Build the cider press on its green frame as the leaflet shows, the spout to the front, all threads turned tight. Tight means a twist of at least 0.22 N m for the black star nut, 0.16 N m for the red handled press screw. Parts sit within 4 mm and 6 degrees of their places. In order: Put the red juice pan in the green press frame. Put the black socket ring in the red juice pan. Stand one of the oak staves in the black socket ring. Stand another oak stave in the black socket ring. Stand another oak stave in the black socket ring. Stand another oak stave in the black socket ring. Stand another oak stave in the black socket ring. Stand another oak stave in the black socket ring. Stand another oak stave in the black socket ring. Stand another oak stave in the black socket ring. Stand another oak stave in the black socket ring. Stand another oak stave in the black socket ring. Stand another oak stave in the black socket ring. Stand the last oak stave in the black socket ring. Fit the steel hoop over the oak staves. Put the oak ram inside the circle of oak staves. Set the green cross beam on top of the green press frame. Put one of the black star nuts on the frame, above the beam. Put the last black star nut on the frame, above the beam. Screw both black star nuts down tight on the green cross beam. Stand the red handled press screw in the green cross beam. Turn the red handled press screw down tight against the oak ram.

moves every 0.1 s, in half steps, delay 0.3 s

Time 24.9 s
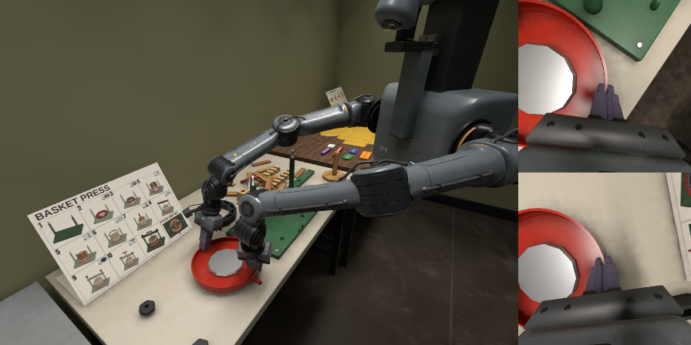C526 R446658432478594474423500563004e520569489 L494658410507594534598500479004e556563364

R570464446 L568462447502492500500
R579468457 L575466457500490500500
R588474471 L584472472
R593480486498498498500 L591476485
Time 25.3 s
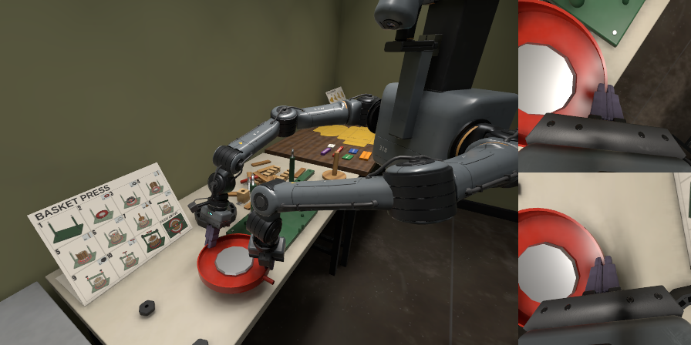C526 R456647419478594474422500563004e519562491 L505647398507594533598500480004e565554346

R594482500 L592478501502492498500
R593484513 L591482513502492498500
R589488524498498500500 L587486526502490500500
R588490537 L584488537
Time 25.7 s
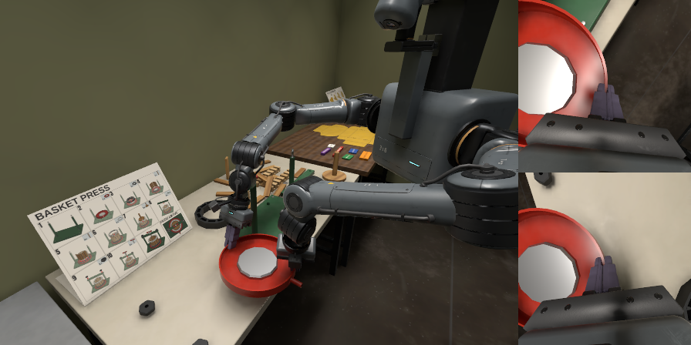C526 R475641413479594473421500562004e518558497 L524641392506594533598500482004e578551329

R582492550500498498500 L578490551
R574494558e503492563 L572492560e505506495
R564496568 L562494571500492500500e483502514
R557498576500498500500 L554494579500492500500e466504524
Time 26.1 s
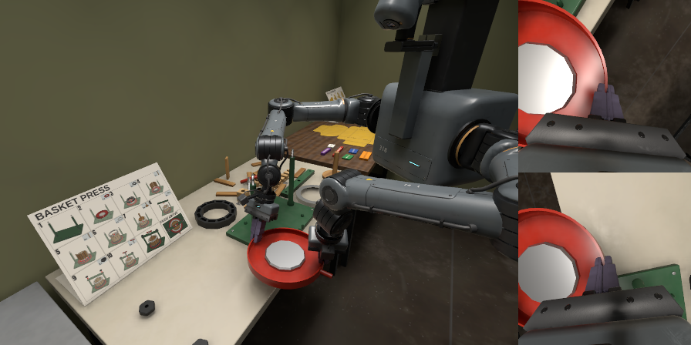C526 R495638418479594473421499561004e517557508 L544639397505594533599500483004e588552321

R544498583500498500500 L543496585500492500500e451504539
R535500589 L531500589500492500500e439506552
R522502593500498500500 L520500594500492500500e433508568
R512504596 L508502596e431508578
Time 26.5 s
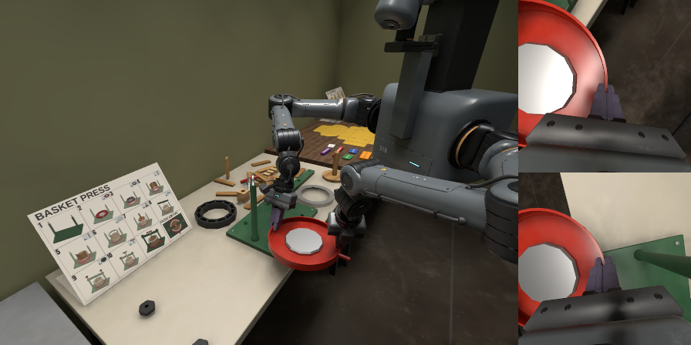C526 R509638432479594473420500560004e518556522 L559638412505594534599500484004e584553324

R498504597500498500500 L494502597500492500500e434510584
R485506593 L482504596500490500500e441510586
R472508590500498500500 L469508593e449510587
R461510586 L458510589e457510587
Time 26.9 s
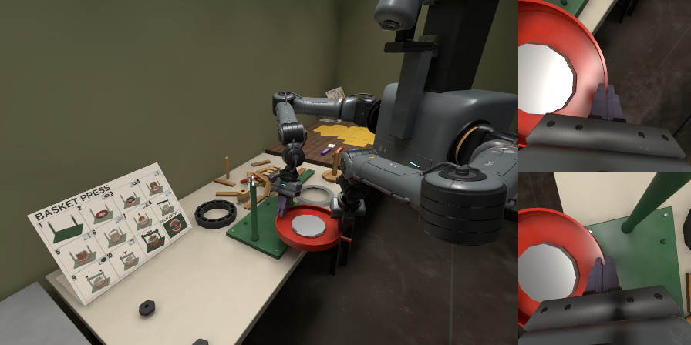C526 R515638452480594472419500558004e524556543 L565638433505594534599500485004e570554339

R450516580500498500500 L446514581500490502500e466508581
R438520573 L436518573
R429528562 L426526563
R427532552500500500500 L423532551500490502500
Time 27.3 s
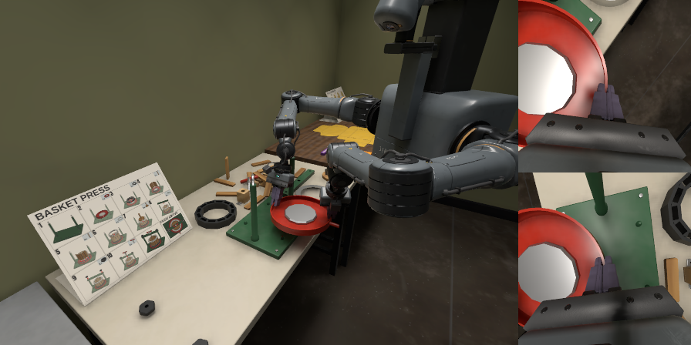C526 R510640472480594472418500557004e536558562 L560641454505594534599499487004e558557358

R435530539 L431530539
R445524528500500500500 L443524529
R467512517 L465512516
L484502503
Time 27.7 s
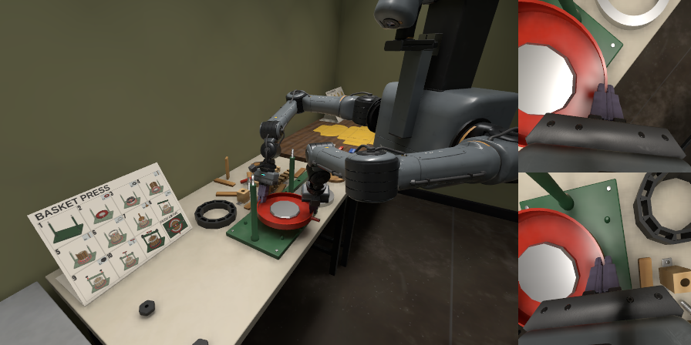C526 R495646486481594472417500556004e541560568 L546646468505594534599500488004e554560374

L495498497498492500500
hold
hold
R496506501500506500500 L490506490500498500500
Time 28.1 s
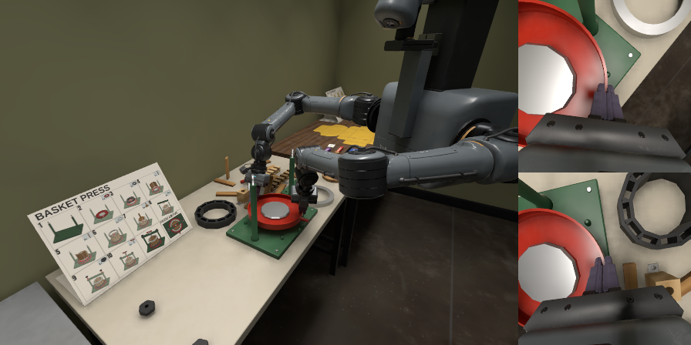C526 R488650490481594472417500556004e541561567 L539650473504594535599500489004e553562380

R496516501500510500500 L486514483500502500500
R498524498 L488522484
R498526500 L492526491
R498528502500502500500 L493528497498494500500
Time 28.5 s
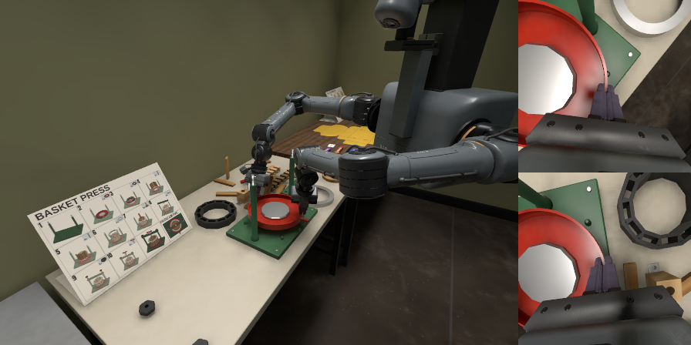C526 R488650490481594472418500557004e541561567 L538650472505594535599500487004e553562379

R498528502 L493526497
R498516500 L496514499
hold
L495500497
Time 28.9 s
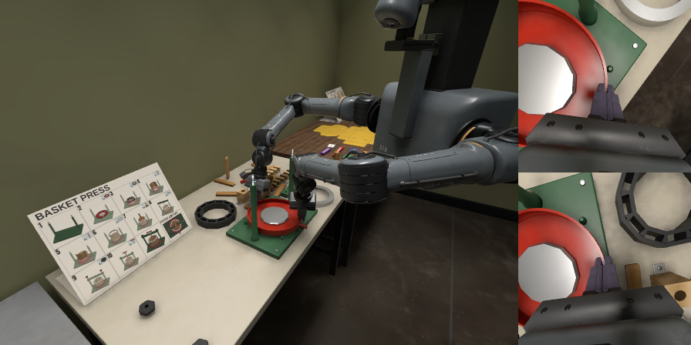C526 R488656490480594473419500559004e540563566 L538656470506594535599500484004e553565379

hold
R498500500500500500513 L495500497500492500514
hold
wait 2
R500496498500502500523 L500496500500498500500
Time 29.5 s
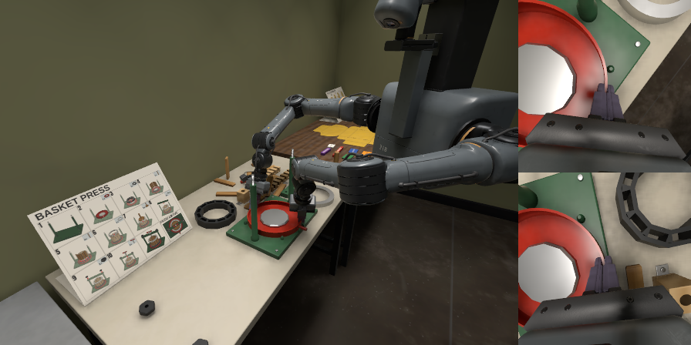C526 R488658490480594472419500559004e540564566 L538658470506594534599500485004e553566380

R497476497502500500500 L500474500
R489456494503500497500 L500456500
R464456485510498492500 L498466500
R440464476520496488500
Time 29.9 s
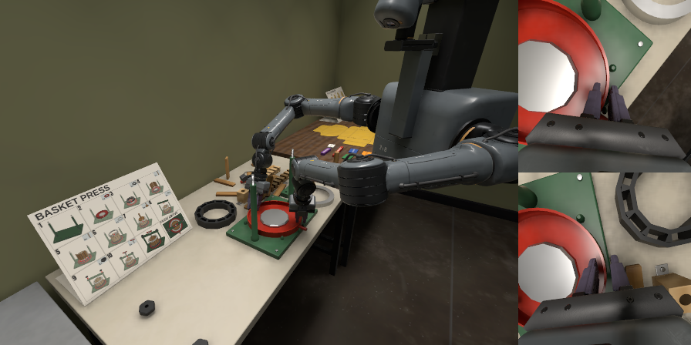C526 R488658490480594473420500560032e540564566 L537658470505594534599500487018e553566379

R428468468523496485500
R427470466523496483500e431468376 Le498500500
R432474468525494482500e439458360
R435478471523494485500e453466357
